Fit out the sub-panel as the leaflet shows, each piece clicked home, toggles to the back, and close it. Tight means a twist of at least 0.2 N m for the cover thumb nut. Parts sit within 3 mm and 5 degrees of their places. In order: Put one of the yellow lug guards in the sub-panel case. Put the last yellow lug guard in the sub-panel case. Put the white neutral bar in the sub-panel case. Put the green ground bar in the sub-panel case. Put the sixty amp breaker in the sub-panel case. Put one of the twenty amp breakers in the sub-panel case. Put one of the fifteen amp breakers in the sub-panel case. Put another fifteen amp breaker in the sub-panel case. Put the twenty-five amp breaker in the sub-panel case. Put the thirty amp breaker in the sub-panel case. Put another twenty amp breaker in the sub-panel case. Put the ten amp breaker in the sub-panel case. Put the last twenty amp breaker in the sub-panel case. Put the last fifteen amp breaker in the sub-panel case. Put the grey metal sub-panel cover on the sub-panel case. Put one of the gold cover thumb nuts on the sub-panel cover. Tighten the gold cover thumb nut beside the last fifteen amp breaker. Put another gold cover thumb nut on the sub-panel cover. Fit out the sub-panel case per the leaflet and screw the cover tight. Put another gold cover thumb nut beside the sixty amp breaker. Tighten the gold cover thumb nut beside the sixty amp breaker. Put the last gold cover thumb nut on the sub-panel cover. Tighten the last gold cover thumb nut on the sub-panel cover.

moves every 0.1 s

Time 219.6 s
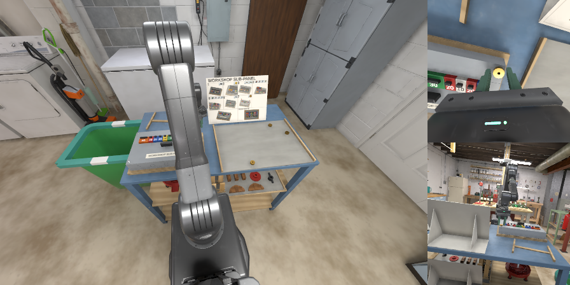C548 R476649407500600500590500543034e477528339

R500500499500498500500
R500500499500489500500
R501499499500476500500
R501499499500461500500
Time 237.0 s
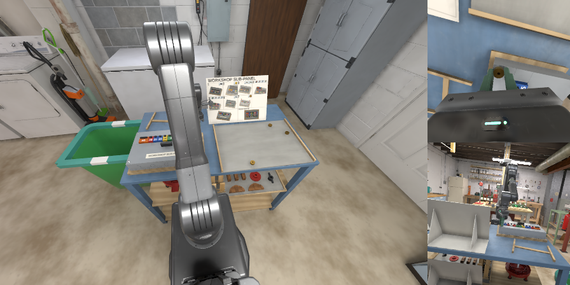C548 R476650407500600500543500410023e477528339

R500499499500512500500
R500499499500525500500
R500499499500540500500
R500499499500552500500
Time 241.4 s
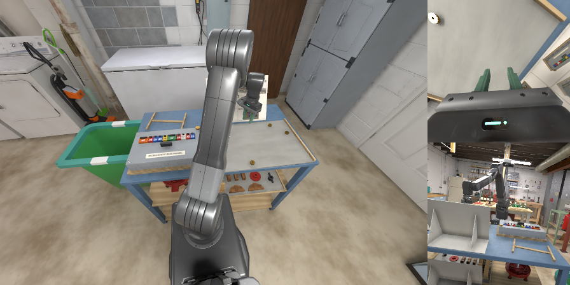C548 R554638412500600500433500574038e511532343

R562499502500484500500
R563499502500484500500
R562500502500484499500
R562500502501484499500
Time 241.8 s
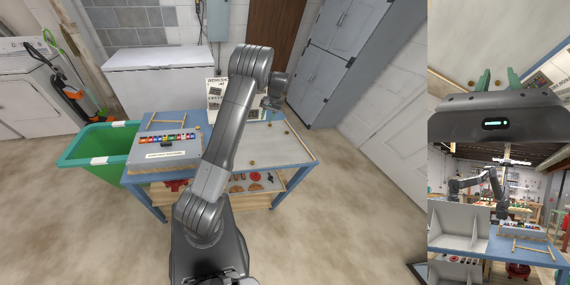C548 R581638414500600500417500555038e526541348

R562499502501485499500
R562499502500485500500
R560499502500484500500
R554501502500486499500
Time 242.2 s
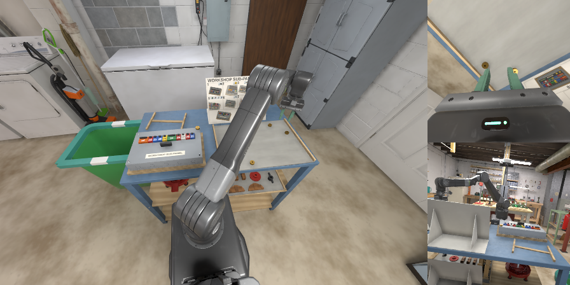C548 R608638415499600500406499534038e541555353

R544505501501489499500
R529514500501492499500
R517523499500496499500
R506528500
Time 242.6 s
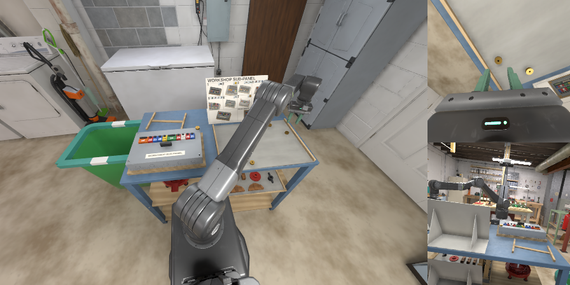C548 R620646416500600500403500524038e551569356

R501530500
R499529499
R499525499
R499516498
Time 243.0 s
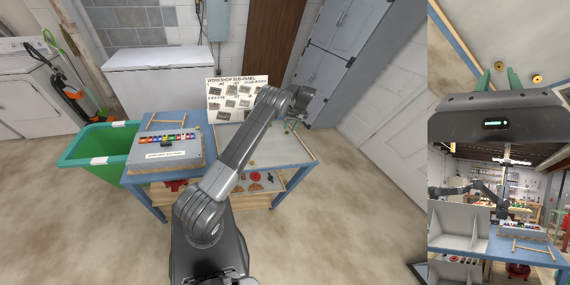C548 R620659416500600499403500525038e552573358

R499506499
R500501499501499500500
hold
R499499499500500500500
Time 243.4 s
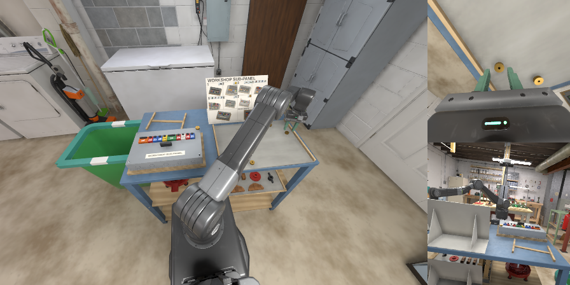C548 R620660416500600500403500524038e553574358

hold
R499499499
R499505499500503500500
R499512499500505500500
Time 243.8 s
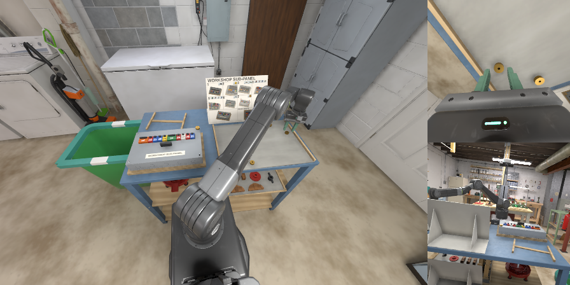C548 R620662416500600500404500527038e553575358

R499516499
R499515499
R499509499
hold
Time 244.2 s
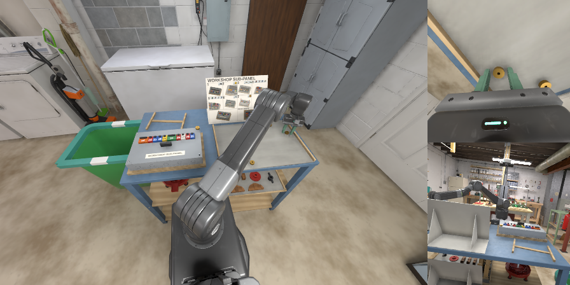C548 R620667416500600500404500528038e553577359

hold
R500499499500501500462
hold
hold
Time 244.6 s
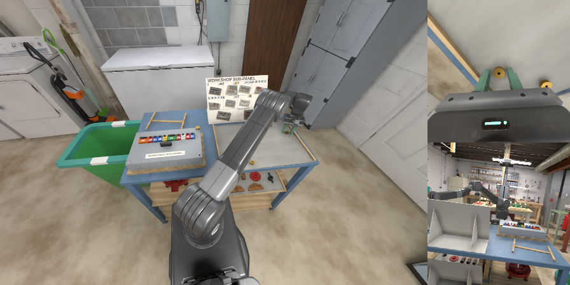C548 R620667416500600500404500529035e554578359

hold
hold
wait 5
R498498498
hold
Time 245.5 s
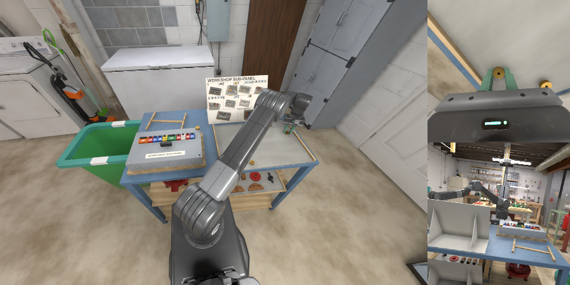C548 R620667416500600500404500529025e553578359

hold
hold
R499492499
R499483499
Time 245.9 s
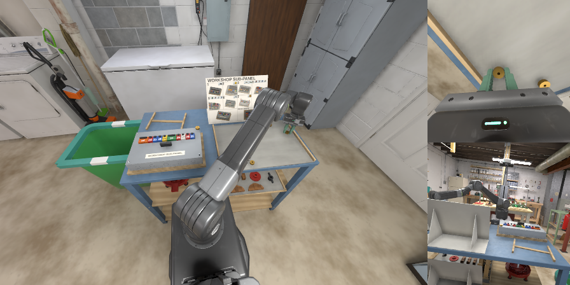C548 R620665416500600500404500529025e553577359

R499470499
R499461499
R499456499
R499455499500499500500
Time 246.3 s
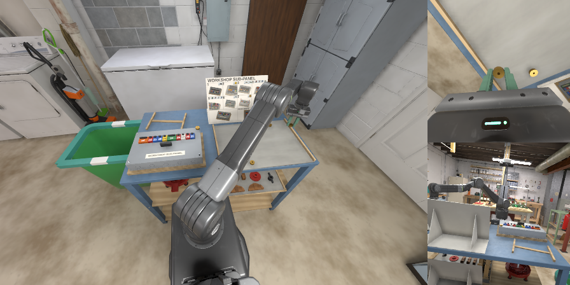C548 R620648416500600500404500529025e551571357

R497461498500498500500
R493469496500496500500
R482481492500488500500
R470491487500479500500
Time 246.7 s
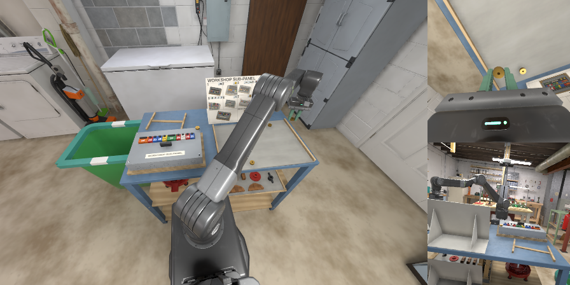C548 R615638414500600500401500515025e548562354

R457497481500469500500
R447498478500462500500
R442498475500459500500
R441499475500457501500
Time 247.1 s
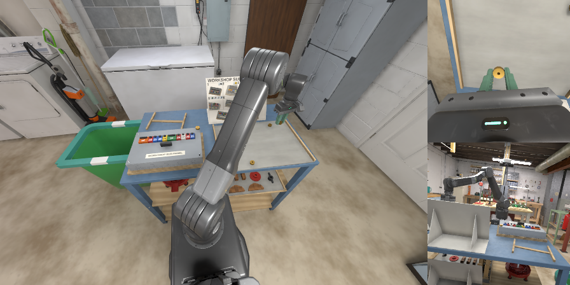C548 R592637404500600501409501459025e534542345

R441499475499457501500
R441499475499457500500
R441498475500457500500
R441498474500457501500
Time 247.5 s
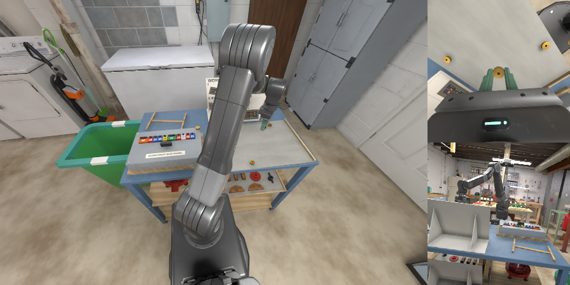C548 R566637393500600500454500411025e519529334

R441499474500457501500
R441499475500457501500
R441499475500457500500
R441499475500458500500
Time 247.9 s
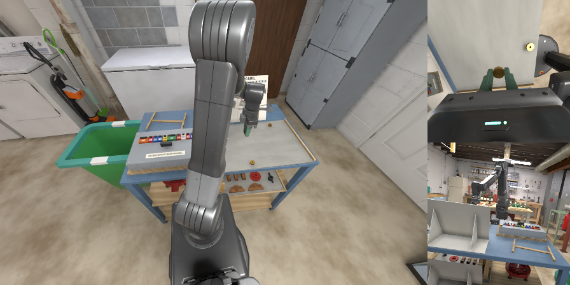C548 R541637382500600500518500402025e506520323

R441499475499458501500
R441499476499457501500
R441499476500457501500
R441499475500457501500
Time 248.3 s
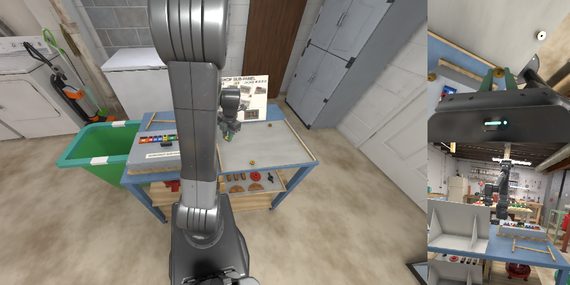C548 R515637371500600500574500433025e495514310

R441499475500457501500
R442499476500458501500
R446499478500461501500
R453500481500466501500
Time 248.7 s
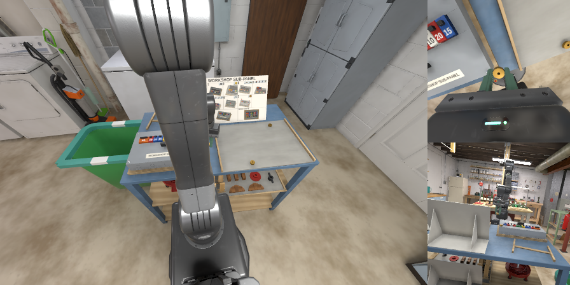C548 R491637361501600500599499489025e489512298

R465505487500475501500
R478510492499484501500
R489516497499492501500
R496518500
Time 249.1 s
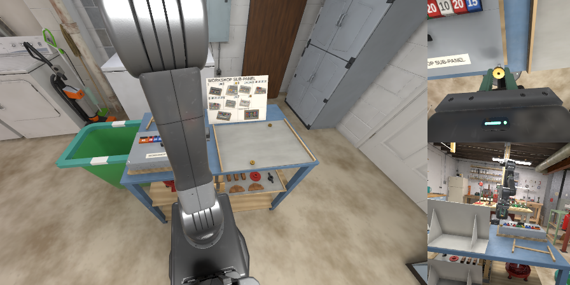C548 R483643357500600499599500510025e486512298

R500512500
hold
hold
hold
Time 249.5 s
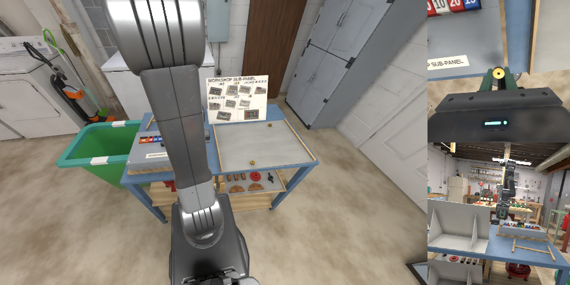C548 R483645357500600500599500510025e485513301

hold
hold
R500500501
hold
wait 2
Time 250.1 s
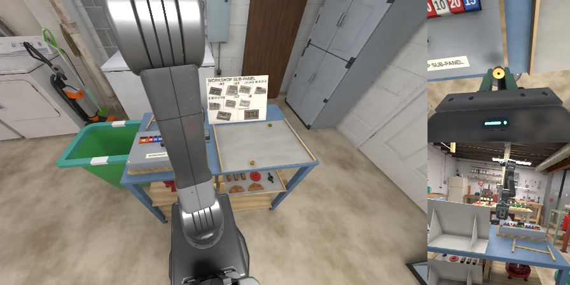C548 R483645358500600500600500510025e485513302

R501504499
R502508499
R501508499
R500506499
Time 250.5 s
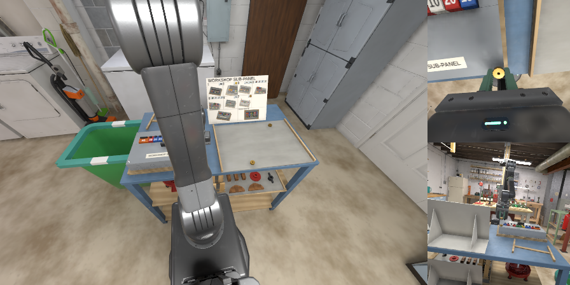C548 R483648357500600499600500510025e484513304

hold
R500501500
hold
hold
hold
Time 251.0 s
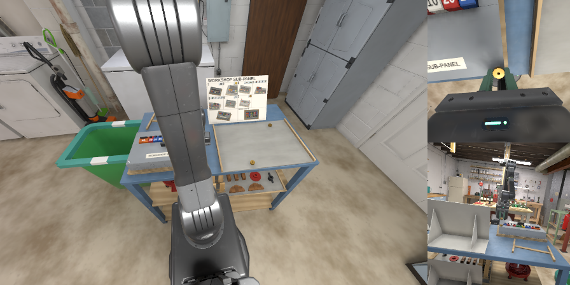C548 R483648357500600499600500510025e484513305

R500502499
R500504499
R500504500
hold
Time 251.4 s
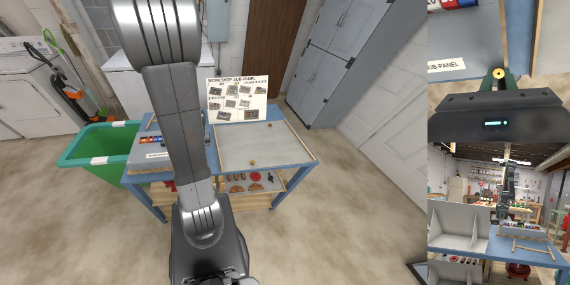C548 R483649357500600499600500510025e483514307

hold
R500502500500513500500
R500502500500529500500
R500502500500544500500
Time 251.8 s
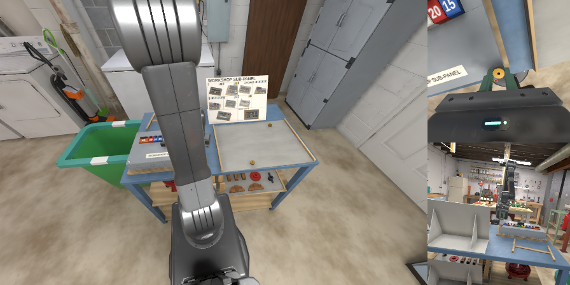C548 R483649357500600500598500481025e483514307

R500502500500554500500
R501502500500558499500
R501502500500559499500
R501501500500559500500
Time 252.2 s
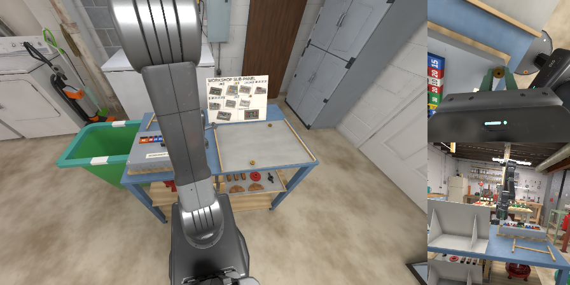C548 R483649358500600500548500413025e483514306

R501501500500559500500
R501501500500559499500
R501501499500560499500
R501501499500560500500
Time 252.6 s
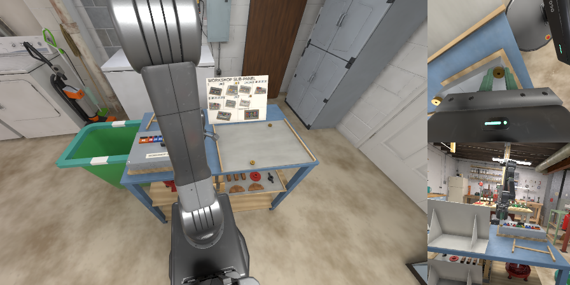C548 R483649358500600500462500408025e483514306

R501501499500559500500
R501501499500559500500
R501501499500559500500
R501501499500560500500
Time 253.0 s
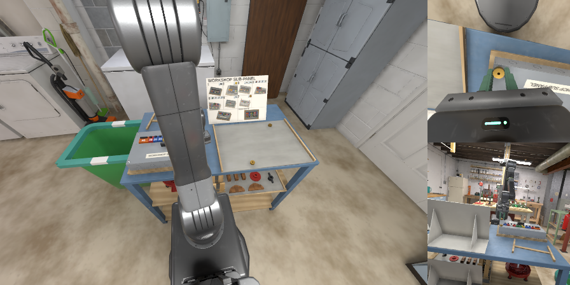C548 R483649358500600500404500471025e483514306

R501501499500560500500
R500501498500559500500
R500501498500559500500
R500501499500559500500
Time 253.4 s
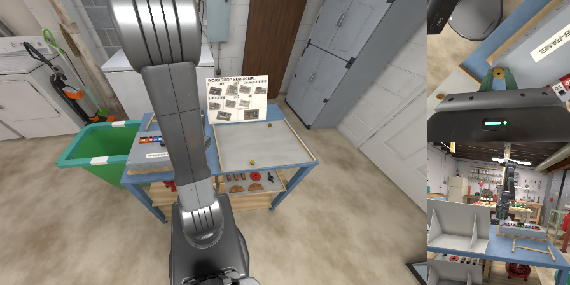C548 R483649358500600501418500557025e483514306

R500501499499559500500
R500501499500560500500
R499501499500560500500
R499501499500559500500
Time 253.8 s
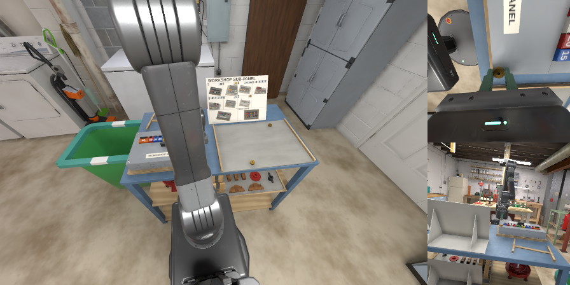C548 R483649358500600500493500600025e483514307

R499501499500559500500
R499501500500559500500
R499501500500558500500
R499501500500549500500
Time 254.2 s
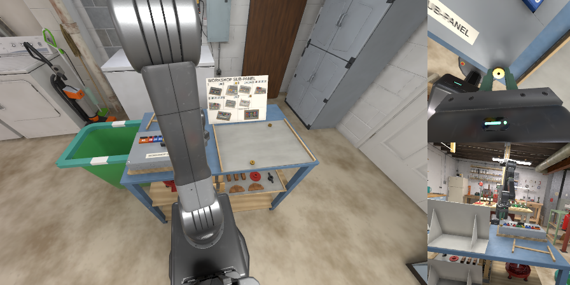C548 R483650358500600500571500570025e483514307

R499501500500536500500
R499501500501520500500
hold
R500501501500502500500
